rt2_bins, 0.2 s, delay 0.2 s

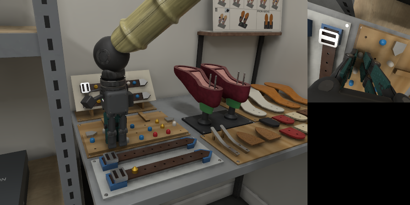R 815 64 19, 0 0 -100, 100 -4 0, 19. Camera 291 218 325, 83 -43 -35, -45 -89 2

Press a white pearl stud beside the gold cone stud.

0 128 128 132 128 128 128 254
